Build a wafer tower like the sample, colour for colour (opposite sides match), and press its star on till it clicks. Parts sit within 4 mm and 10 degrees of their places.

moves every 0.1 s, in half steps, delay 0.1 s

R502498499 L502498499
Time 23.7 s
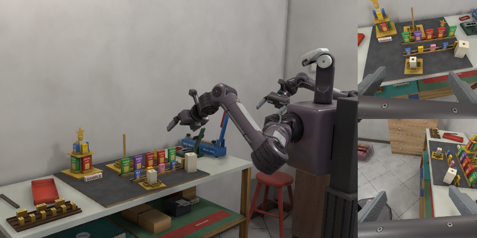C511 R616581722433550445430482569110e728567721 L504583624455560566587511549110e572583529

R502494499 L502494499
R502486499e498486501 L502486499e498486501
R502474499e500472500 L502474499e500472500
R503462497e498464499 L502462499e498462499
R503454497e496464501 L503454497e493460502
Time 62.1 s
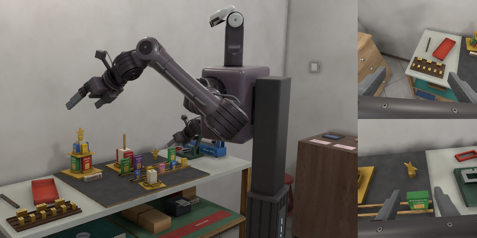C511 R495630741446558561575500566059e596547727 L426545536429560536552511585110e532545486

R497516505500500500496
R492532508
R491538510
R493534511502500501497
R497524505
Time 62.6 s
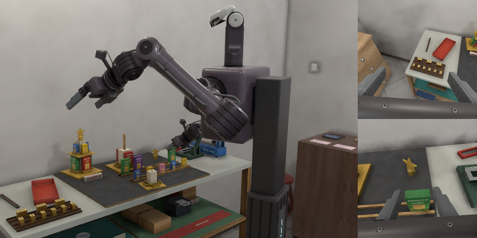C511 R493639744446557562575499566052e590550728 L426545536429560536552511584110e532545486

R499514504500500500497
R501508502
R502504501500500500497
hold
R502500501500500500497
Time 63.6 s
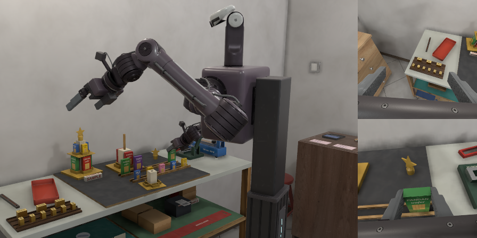C511 R492635744445557561574500567044e591550728 L424550541428560534550510586096e531545486

R483464495500484500500 L482560566503486497460
R471476494500474500500e504484501 L481564571503486497471
R461490492500468500500 L478564573503486497500
R457496490500466500500 L478564573503486497500
R459496489500464500500 L481566571503486497500
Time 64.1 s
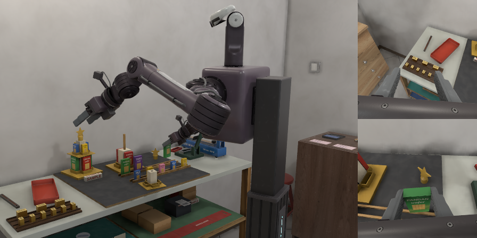C511 R482631742431558544554500584044e592547728 L417568561426562526538506592060e515540485

R459496489499464502500 L481566570503486497500
R460496487499464502500 L481564571502486499500
R460494487500464500500 L480564573502484499500
R461494490500464500500 L479566571501484496500
R461496490500464500500 L479566571501486496500
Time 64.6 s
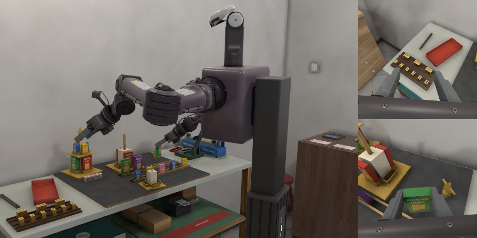C511 R470631739420557518522500598044e589546729 L411587581425564517524503597060e482538494

R462498488500464500500 L481564571503486497500
R462496488500464500500 L481562571502486499500
R464494488499466502500 L482560568502486499500e413526593
R464494488499466502500 L487550555502490499500
R464496486500464500500 L492532539501492498500
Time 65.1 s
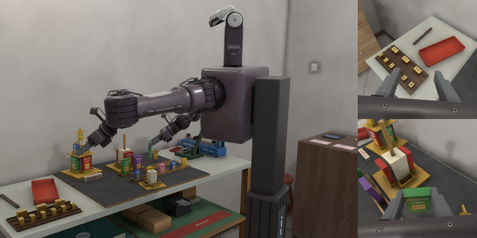C511 R459630736418557490488500599044e579546729 L406603599425565509513501599060e458545516

R464494486500464500500 L497516518
R464494486500464500500
R466494487500464500500 L503498497
R466496487502464501500
R468498487500466500500
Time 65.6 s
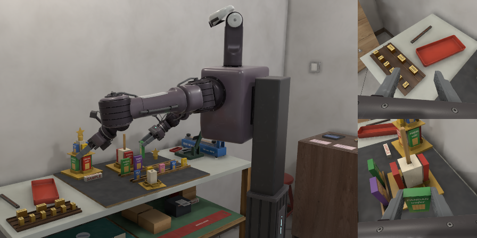C511 R450630733426557465457500590044e563548728 L405604601425566508512501599060e455546520

R469498485500466500500
R469500483500468500500
R468504479500474500500
R467506477
R469510475
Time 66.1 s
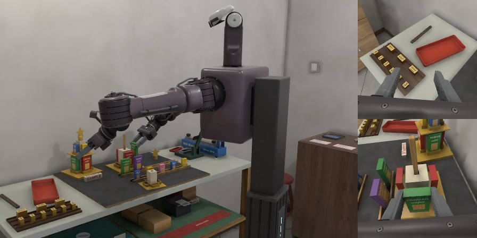C511 R440631729437557447436500577044e545554720 L405605601425566508512501599060e455546520

R483506485502500501500
hold
hold
hold
hold
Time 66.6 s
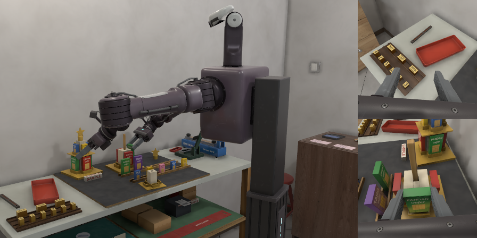C511 R438632727437557448436500577044e542555719 L405605601425566508512500599060e455546520

hold
L502498499
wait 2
R503500497 L504496499
R502502494
R502504494 L502498499
R503508497
R503512497
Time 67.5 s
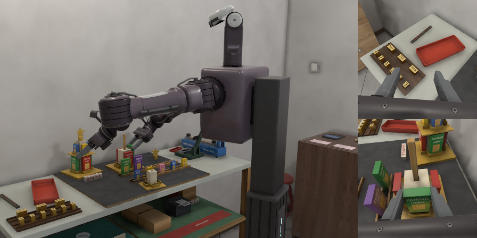C511 R437634726437557448436500577044e542556718 L405604601425566508512500599060e455546520

R502516499
R504518499
R503514497
R503506497
R504500499
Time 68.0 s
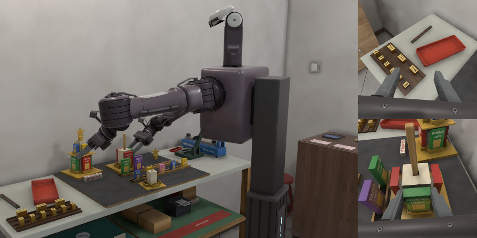C511 R437638726437557448436500577045e540560716 L405604600425566508512500599060e455546520

hold
hold
R504498499500500500515
hold
hold
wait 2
